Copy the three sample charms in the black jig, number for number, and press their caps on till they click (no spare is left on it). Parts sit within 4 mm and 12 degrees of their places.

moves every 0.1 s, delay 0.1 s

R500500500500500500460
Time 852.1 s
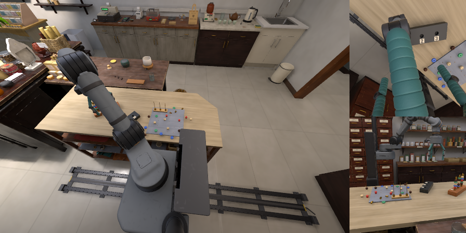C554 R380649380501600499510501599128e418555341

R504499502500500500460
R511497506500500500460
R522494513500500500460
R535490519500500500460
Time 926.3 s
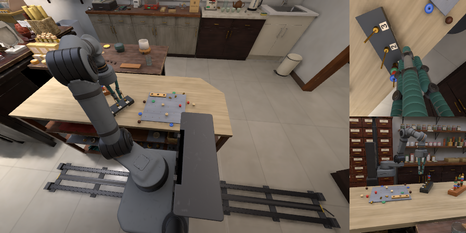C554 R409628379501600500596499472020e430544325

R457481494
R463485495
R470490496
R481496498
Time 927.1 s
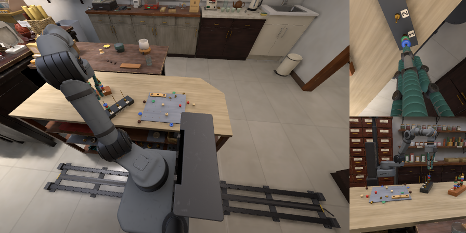C554 R387620376500600500596500473020e420548326

R500503500
R500506500
R500511500
R500514501
R499516500
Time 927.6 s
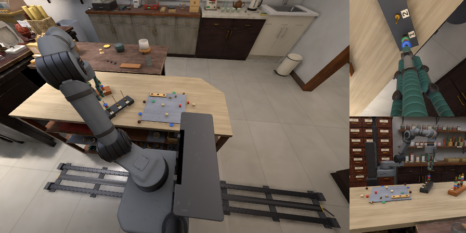C554 R388623376500600500596500473020e419548326

R499517500
R500517500
R500516500
R500512500
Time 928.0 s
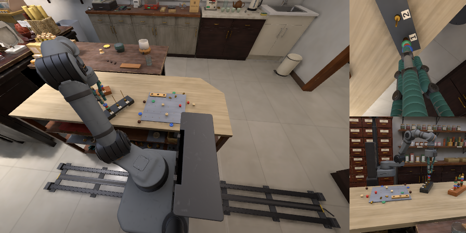C554 R387631376500600500596500473020e418549326

R500506500500500500510
hold
hold
R500500500
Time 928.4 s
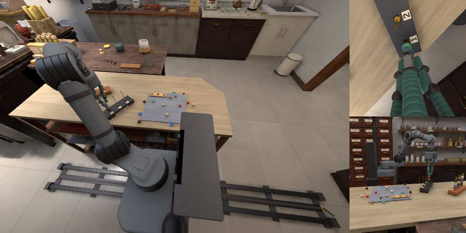C554 R387634376500600500596500473025e418549327

hold
hold
R500493500
R501485500500499500512
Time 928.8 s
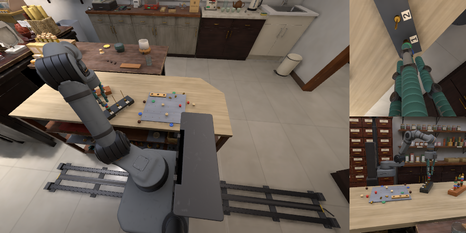C554 R387634376500600500596500473030e418549326

R505478500500495500500
R509476500500489500500
R516484500500479500500
R521494500500470500500
